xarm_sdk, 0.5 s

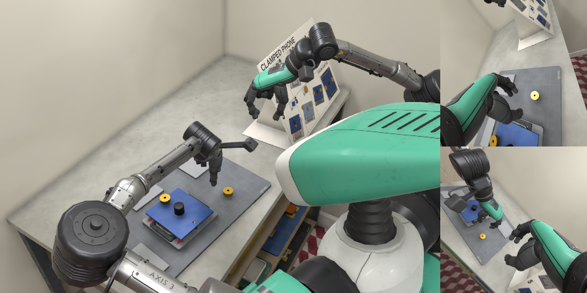R 467 -160 251, 1 0 -100, 84 54 1, 34, tips 15 22 124, 24 71 125, 6 72 125, -10 41 66, -21 39 60. L 510 -28 99, -1 1 -100, -74 68 1, 37, tips 15 -21 125, 24 -73 125, 6 -73 125, -10 -40 66, -22 -39 59. Base. Camera -58 425 795, 59 -49 -64, -65 -76 -1
right.set_servo_cartesian([467.2, -159.9, 250.8, 179.6, 0.1, 122.6])
right.set_gripper_position(302)
right.move_thumb(15.1, 22.3, 124.3)
right.move_index(23.8, 71.3, 125.3)
right.move_middle(6.0, 71.5, 124.9)
right.move_ring(-9.8, 40.6, 66.0)
right.move_little(-21.4, 38.8, 59.6)
left.set_servo_cartesian([510.2, -27.9, 99.0, 179.3, -0.1, -132.7])
left.set_gripper_position(327)
left.move_thumb(15.2, -20.8, 124.8)
left.move_index(24.1, -72.6, 125.2)
left.move_middle(5.8, -72.9, 125.4)
left.move_ring(-9.8, -40.4, 65.9)
left.move_little(-21.6, -39.0, 59.4)
base.move(0.0, 0.0, 0.0)

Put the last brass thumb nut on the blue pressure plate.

right.set_servo_cartesian([467.2, -160.1, 251.0, 179.6, 0.1, 122.6])
right.set_gripper_position(300)
right.move_thumb(15.2, 21.7, 124.3)
right.move_little(-21.2, 38.8, 59.7)
left.set_servo_cartesian([496.4, -64.7, 55.1, 179.7, -0.2, -116.8])
left.set_gripper_position(322)
left.move_thumb(15.1, -20.9, 124.8)
left.move_ring(-9.8, -40.4, 66.1)
left.move_little(-21.4, -39.0, 59.4)
